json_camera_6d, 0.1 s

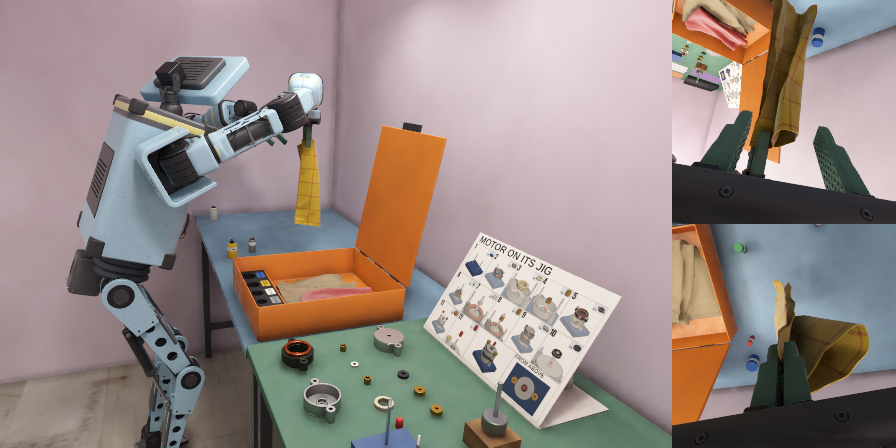R -104 -289 1698, -5 96 28, -45 -27 85, 3. L -223 -316 1807, 66 68 -33, 60 -20 78, 60. Base. Camera 642, 5 -96 -28
{"right": {"position": [-0.104, -0.289, 1.698], "rotation": [-0.892, 0.086, -0.444, -0.450, -0.270, 0.851], "gripper": 0.003}, "left": {"position": [-0.223, -0.316, 1.807], "rotation": [-0.459, 0.707, 0.538, 0.597, -0.203, 0.776], "gripper": 0.060}, "base": [0.000, 0.000, 0.000]}

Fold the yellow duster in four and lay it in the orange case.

{"right": {"position": [-0.104, -0.289, 1.698], "rotation": [-0.892, 0.086, -0.444, -0.450, -0.270, 0.851], "gripper": 0.002}, "left": {"position": [-0.217, -0.317, 1.804], "rotation": [-0.469, 0.693, 0.547, 0.604, -0.200, 0.772], "gripper": 0.060}, "base": [0.000, 0.000, 0.000]}
